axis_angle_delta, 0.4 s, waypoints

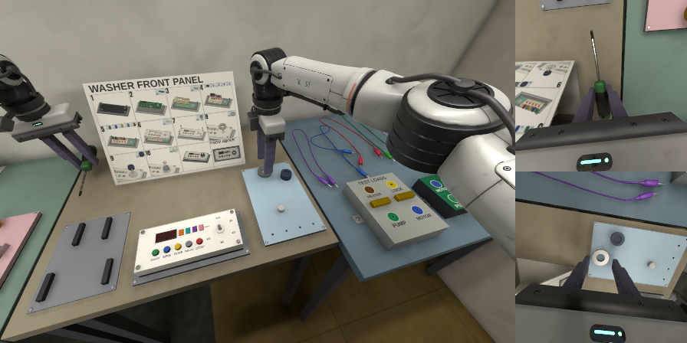R 588 0 54, 0 0 -100, -95 -31 0, 54. L 567 521 53, 9 -6 -99, -39 92 -9, 29. Base. Camera 151 4 449, 71 3 -70, 4 -100 0

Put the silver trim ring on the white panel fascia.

right position: 0.0 0.0 0.0; rotation: 0.54 0.84 0.07 0.1
left position: 0.1 -0.1 -3.3; rotation: 0.24 -0.56 -0.79 0.3; gripper: 0.0
base: 0.0 0.0 0.0
